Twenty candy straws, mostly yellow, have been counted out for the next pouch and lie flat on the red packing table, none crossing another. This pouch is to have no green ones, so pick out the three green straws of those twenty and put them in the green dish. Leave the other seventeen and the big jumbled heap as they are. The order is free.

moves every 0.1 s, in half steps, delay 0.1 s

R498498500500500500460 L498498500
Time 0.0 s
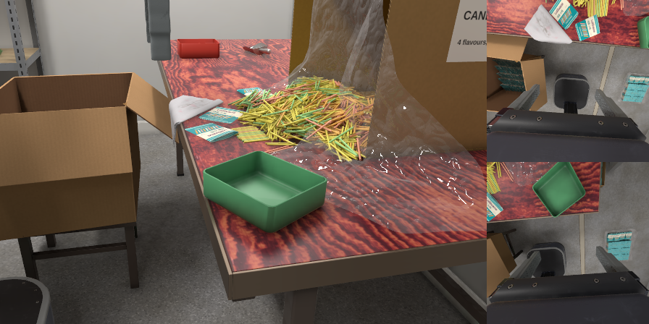C525 R475529384500600500524500403110e403440370 L437513479500600500524500403110e364432500

R504502512500500498460
R511508528502498494460
R521514551502496490500
R528522569502496488460
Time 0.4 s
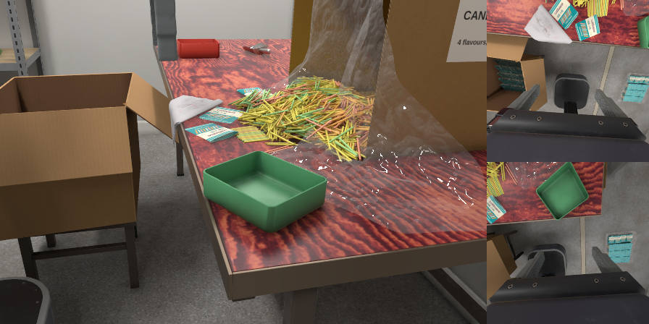C525 R477530388503600501525500403088e404441371 L437513479500600500524500403110e364432500

R534528581502496486464
R538530587502494486500
R538530587504494484500
R536532587504494484500
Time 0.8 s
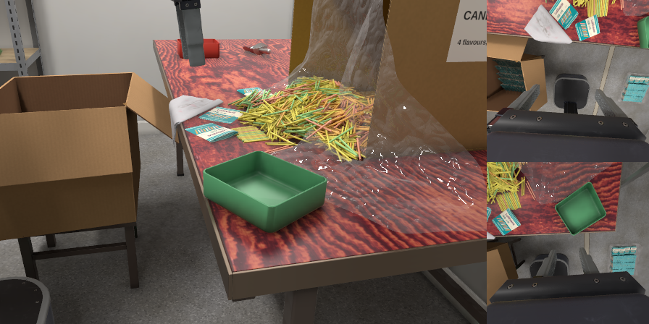C525 R484537406512599503529500404044e409445378 L437513479500600500524500403110e364432500

R534534585504494484500
R536536587504494482500
R536538585504494482500
R534538581504494482500
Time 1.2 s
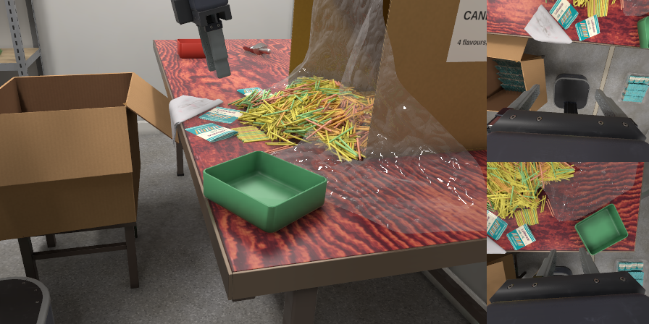C525 R492545425524597507533499406044e415451388 L437513479500600500524500403110e364432500

R534542581504494482500
R536544581504494482500
R534548575504494482500
R532552573504494484500
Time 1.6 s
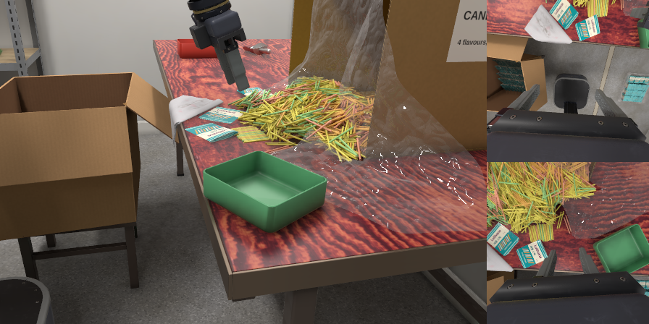C525 R500555443535593512537498407044e420459400 L437513479500600500524500403110e364432500

R530556565504496486500
R527554551504496486500
R521548537502496488500
R515542522502496490500
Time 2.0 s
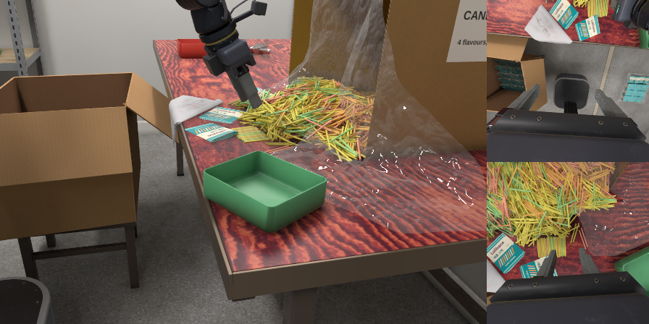C525 R506567456544589516540497408044e424472411 L437513479500600500524500403110e364432500

R510528510502498492500
R504514502
R500506500
hold
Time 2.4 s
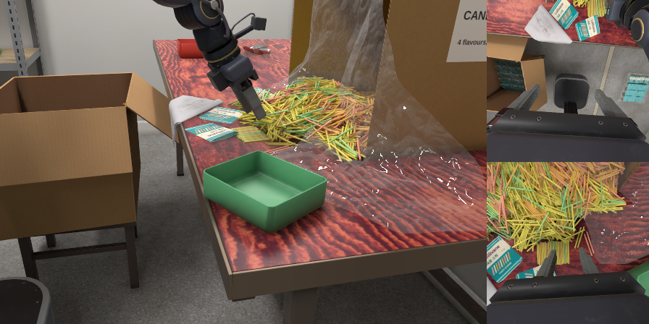C525 R508573459547586517541496409044e425478414 L437513479500600500524500403110e364432500

hold
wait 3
R496496498
hold
hold
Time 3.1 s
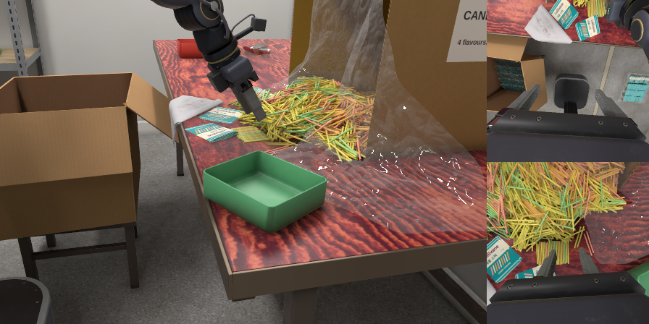C525 R508573459547586517541496409044e425478414 L437513479500600500524500403110e364432500

hold
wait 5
R500508496500500500480
R502518494500502500500
R502528494 L498500500
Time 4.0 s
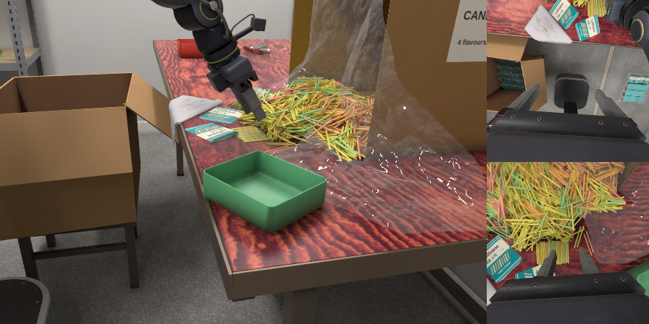C525 R508574458547586517541496409044e425478414 L436513479500600500524500403110e364432500

R502532496500504500500
R500532496
R500526498500502498500
R498518500500502500500
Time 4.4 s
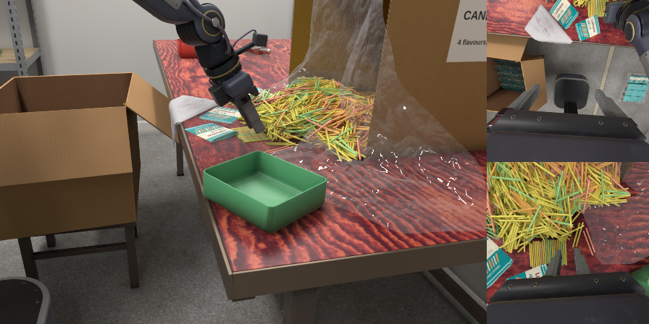C525 R509581457547587516539496408024e426483415 L437513479500600500524500403110e364432500

R498508500500502500500
hold
hold
hold
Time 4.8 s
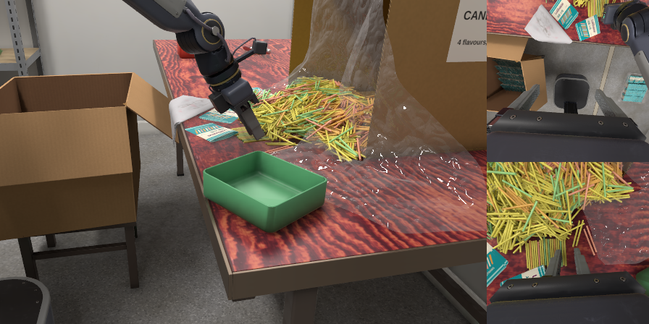C525 R509583457548587515538496407024e427485416 L437513479500600500524500403110e364432500

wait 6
R498500500
R498504500
R498504500
R498504500
R498504500
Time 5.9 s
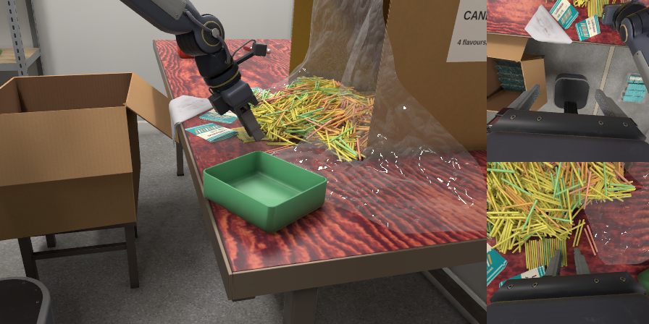C525 R509584458548587515538496407024e427486417 L437513479500600500524500403110e364432500

R498504498
R498502498
R498502500
R498504500
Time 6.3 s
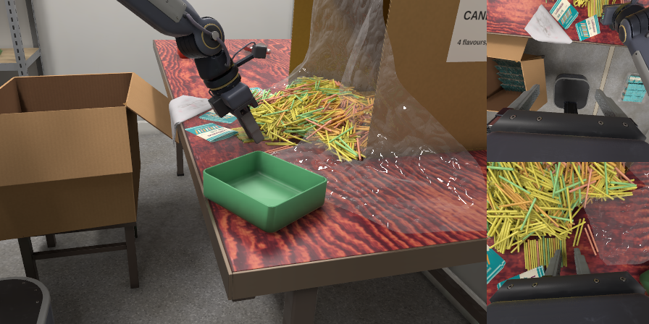C525 R509585458548587515538496407024e427487417 L436513479500600500524500403110e364432500

R498498500
hold
hold
hold
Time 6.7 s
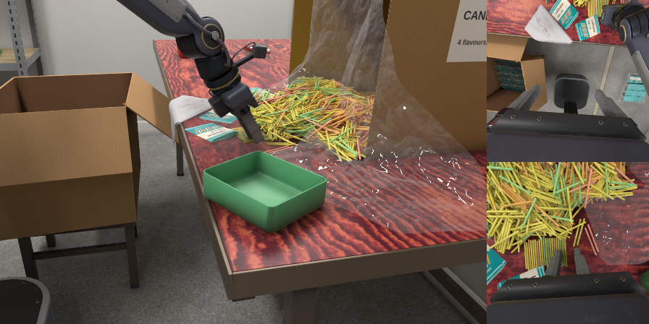C525 R509585458548587515538496407024e427487417 L437513479500600500524500403110e364432500

hold
hold
hold
R498500498
hold
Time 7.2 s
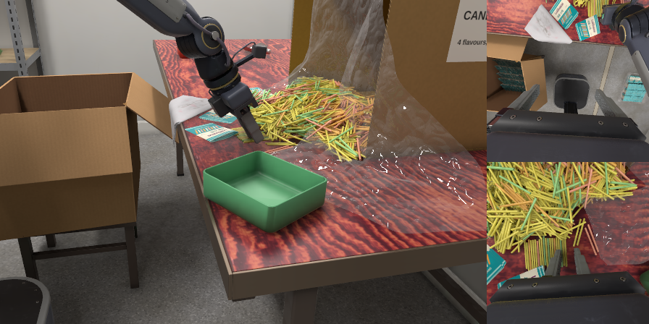C525 R509585458548587515538496407024e427487417 L436513479500600500524500403110e364432500

R492502496
R484502494
R476502491
R472502491
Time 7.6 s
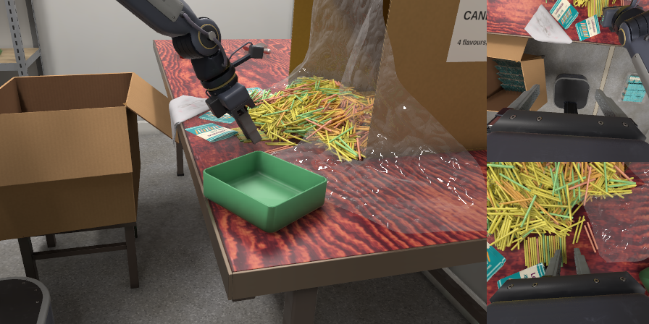C525 R507585457548586516538496407024e426485417 L436513479500600500524500403110e364432500

R472502489
R474502487
R478502491
R482500494
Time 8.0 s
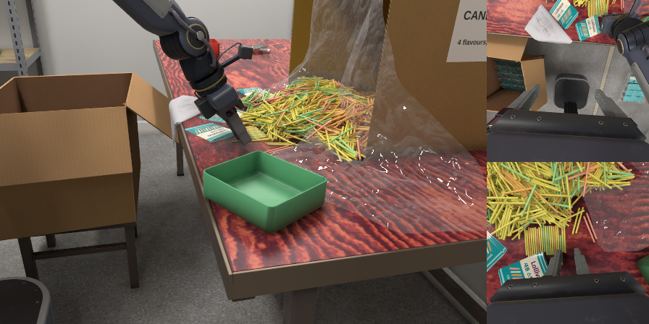C525 R502585455548586516537496407024e425481418 L436513479500600500524500403110e364432500

R490496496
R496494500500500500486
R496492510504500500500
R492494518
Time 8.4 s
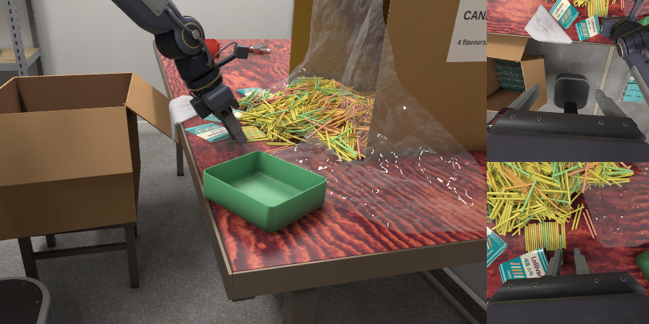C525 R500585454548586516538496407024e424479418 L437513479500600500524500403110e364432500

R494498516504500502500
R496502510506500502500
hold
hold
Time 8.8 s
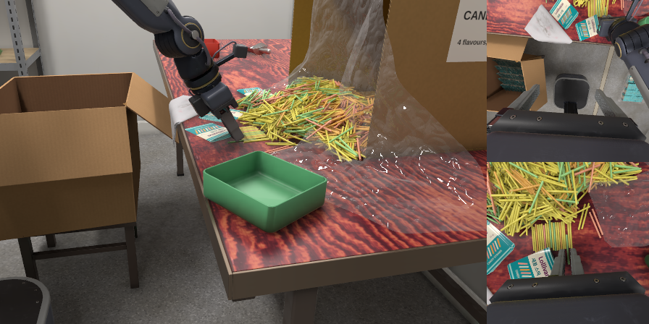C525 R499585457547586519537500407010e424479418 L437513479500600500524500403110e364432500

hold
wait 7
R498502500
R498508500
R498506498498498500500
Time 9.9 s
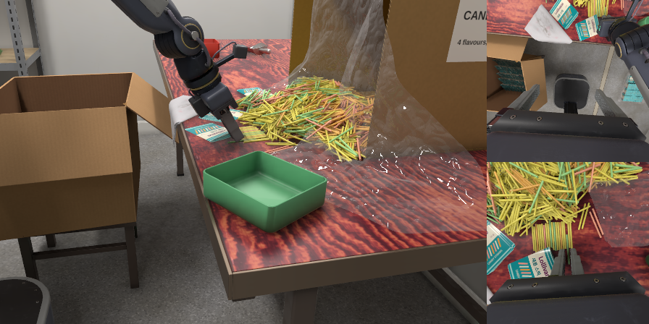C525 R499585457547586519538500407010e424479417 L436513479500600500524500403110e364432500

R498502498
R498500500500500500500
R498500500500500500497
hold
hold
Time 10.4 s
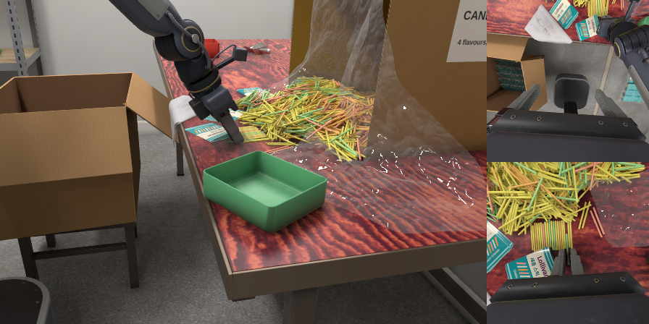C525 R499586457546587519538499408010e424480418 L436513479500600500524500403110e364432500

hold
hold
R500500498500500500497
hold
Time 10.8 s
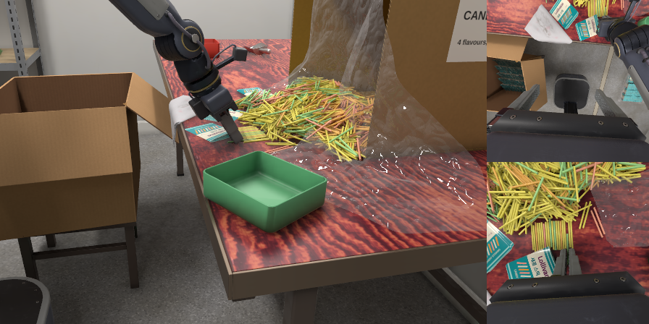C525 R499586458546587519538500408004e424480418 L436513479500600500524500403110e364432500

R498500498
R498498498
R498494498
R498486500500500500506
R498476500
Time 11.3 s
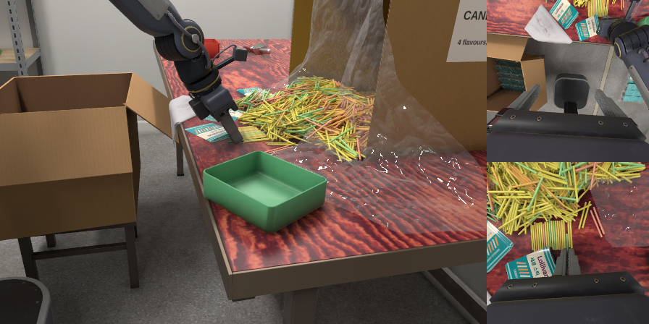C525 R499586457546587519538500408003e424480417 L437513479500600500524500403110e364432500

R496470500
R496472498
R498480498
R498490500
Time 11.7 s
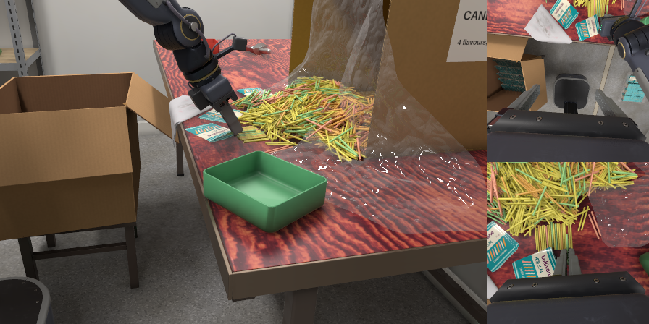C525 R499581457546587519538500408004e423476416 L436513479500600500524500403110e364432500

R498494500
hold
hold
R500482484500500500490
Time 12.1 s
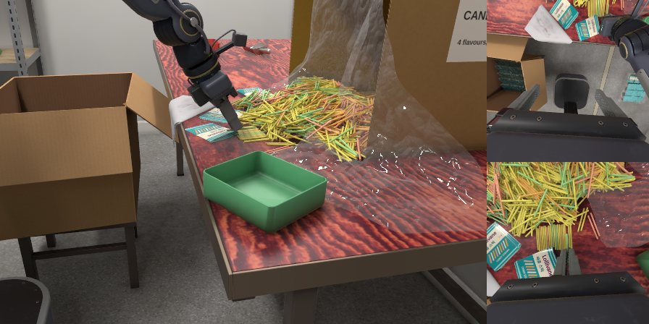C525 R499580457546587519538500408004e423475416 L436513479500600500524500403110e364432500

R505464464
R510456442
R512458424
R514462414
